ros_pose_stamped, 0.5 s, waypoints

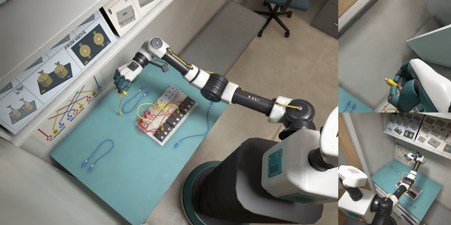R 691 -185 371, 36 61 -71, 22 68 70, 1, tips 18 34 107, 19 57 108, 6 44 66, -10 42 59, -21 40 54. Base. Camera 442 261 1272, 4 -41 -91, -98 -20 5
pose: {position: {x: 0.6910, y: -0.1851, z: 0.3708}, orientation: {x: 0.171, y: 0.908, z: 0.359, w: 0.129}}
gripper: {position: 0.0012}
thumb: {thumb_x: 0.0180, thumb_y: 0.0343, thumb_z: 0.1068}
index: {index_x: 0.0187, index_y: 0.0569, index_z: 0.1083}
middle: {middle_x: 0.0064, middle_y: 0.0441, middle_z: 0.0657}
ring: {ring_x: -0.0097, ring_y: 0.0421, ring_z: 0.0593}
little: {little_x: -0.0213, little_y: 0.0404, little_z: 0.0538}
base: {forward: 0.0000, left: 0.0000, turn_left: 0.000}

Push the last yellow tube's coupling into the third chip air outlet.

pose: {position: {x: 0.7072, y: -0.1052, z: 0.3743}, orientation: {x: 0.155, y: 0.904, z: 0.380, w: 0.119}}
gripper: {position: 0.0000}
thumb: {thumb_x: 0.0180, thumb_y: 0.0375, thumb_z: 0.1055}
index: {index_x: 0.0194, index_y: 0.0530, index_z: 0.1062}
middle: {middle_x: 0.0064, middle_y: 0.0443, middle_z: 0.0655}
little: {little_x: -0.0217, little_y: 0.0407, little_z: 0.0530}
base: {forward: -0.0001, left: 0.0000, turn_left: 0.000}
